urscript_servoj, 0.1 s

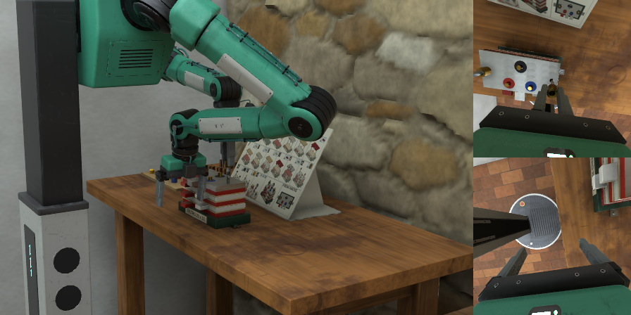R joints 48 32 -116 130 -153 73 22, 198 -65 946, -1 19 -98, 100 0 -1, 110. L joints 59 23 -96 113 54 -85 93, 399 23 1008, 3 0 -100, -1 -100 0, 20. Torso joints 897. Base. Camera -639 -1700 1457, 51 83 -21, 85 -53 0
servoj([0.8320, 0.5593, -2.0301, 2.2722, -2.6710, 1.2667, 0.3852]) # right
rq_move(1) # right
servoj([1.0299, 0.4092, -1.6826, 1.9754, 0.9463, -1.4843, 1.6194]) # left
rq_move(208) # left
set_torso([0.897])
set_base([0.000, 0.000, 0.0000])

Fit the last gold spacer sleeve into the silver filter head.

rq_move(0) # right
servoj([1.0288, 0.4108, -1.6713, 1.9596, 0.9835, -1.4806, 1.5974]) # left
rq_move(254) # left
set_base([0.000, 0.000, -0.0001])
